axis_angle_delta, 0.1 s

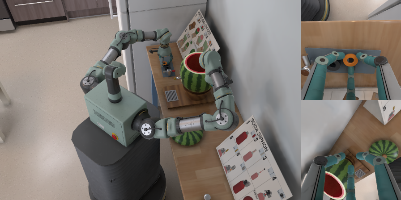R 420 -339 1110, 32 -11 -94, -80 50 -33, 33, tips 0 -25 146, 21 12 146, -21 12 146. L 637 179 820, 0 0 -100, 19 98 0, 35, tips 0 24 147, 22 -13 147, -23 -13 147. Base. Camera -604 -801 2286, 48 43 -76, 65 -76 -3

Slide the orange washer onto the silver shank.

right position: 0.0 0.0 0.0; gripper: 3.3; thumb: 0.0 0.0 0.0; index: 0.0 0.0 0.0; middle: 0.0 0.0 0.0
left position: 0.0 0.0 0.0; gripper: 1.9; thumb: 0.0 0.0 0.0; index: -0.1 0.1 0.0; middle: 0.4 0.2 -0.1
